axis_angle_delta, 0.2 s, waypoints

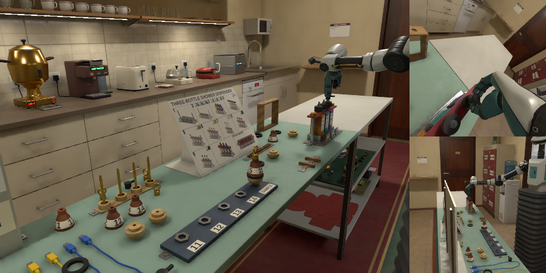R 388 -766 201, 0 0 -100, 7 -100 0, 21, tips 15 28 125, 24 63 125, 6 64 125, -10 41 60, -22 40 54. Base. Camera 348 835 459, 39 -87 -29, -92 -40 -3

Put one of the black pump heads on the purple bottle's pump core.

position: 0.0 0.0 0.0; gripper: 2.5; thumb: 0.0 -0.3 0.0; index: 0.0 0.3 0.0; middle: 0.0 0.3 0.0; ring: 0.0 0.0 -0.1; little: 0.0 0.1 -0.1
base: 0.0 0.0 0.0
